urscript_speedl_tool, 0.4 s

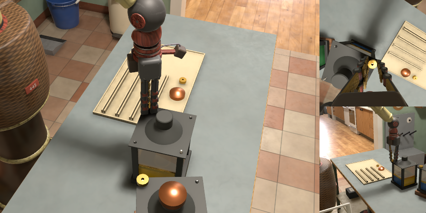R -18 681 663, 0 100 0, -22 0 98, 23. Base. Camera 881, 2 72 69, 100 -2 0

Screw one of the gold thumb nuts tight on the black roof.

speedl(in_tool([0.000, 0.001, 0.001, 0.00, 0.00, 1.06]), a=5)
rq_move(186)
set_base([0.000, 0.000, 0.000])
